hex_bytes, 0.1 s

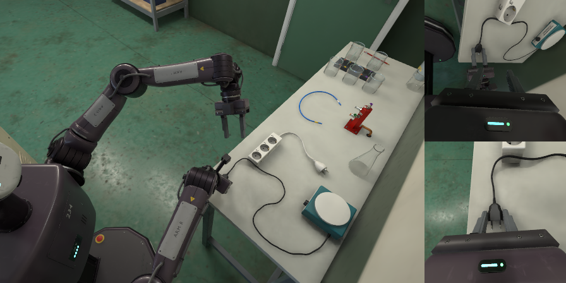R 75 822 441, 34 82 46, 80 0 -60, 34. L 108 653 529, 15 76 -64, 87 -41 -28, 52. Camera 838, 3 80 60, 100 -4 0

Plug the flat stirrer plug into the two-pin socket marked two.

800800800800800800FFF800800800800800800874
